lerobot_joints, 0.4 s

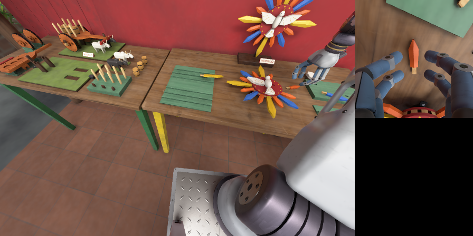R joints 35 50 64 0 66 130, 890 -407 898, 0 -1 -100, -96 -27 0, 35, tips 18 -26 146, 18 25 146, -18 25 146, -18 -26 146. Torso joints 339. Base. Camera 306 197 1299, 56 6 -83, 10 -100 0
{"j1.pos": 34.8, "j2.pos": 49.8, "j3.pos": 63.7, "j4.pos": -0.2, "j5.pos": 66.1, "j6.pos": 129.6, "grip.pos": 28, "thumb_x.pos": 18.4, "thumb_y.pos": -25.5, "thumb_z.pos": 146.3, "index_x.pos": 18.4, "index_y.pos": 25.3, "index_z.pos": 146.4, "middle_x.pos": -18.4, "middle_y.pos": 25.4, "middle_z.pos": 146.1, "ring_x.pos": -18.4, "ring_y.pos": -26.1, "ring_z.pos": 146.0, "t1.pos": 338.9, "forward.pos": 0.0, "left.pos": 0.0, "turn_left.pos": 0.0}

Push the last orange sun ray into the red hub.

{"j1.pos": 34.7, "j2.pos": 51.8, "j3.pos": 66.1, "j4.pos": -0.3, "j5.pos": 61.9, "j6.pos": 129.6, "grip.pos": 27, "thumb_x.pos": 18.3, "thumb_y.pos": -25.1, "thumb_z.pos": 147.0, "index_x.pos": 18.4, "index_y.pos": 25.4, "index_z.pos": 146.7, "middle_x.pos": -18.4, "middle_y.pos": 24.8, "middle_z.pos": 146.8, "ring_x.pos": -18.4, "ring_y.pos": -24.6, "ring_z.pos": 146.9, "t1.pos": 338.9, "forward.pos": 0.0, "left.pos": 0.0, "turn_left.pos": 0.0}
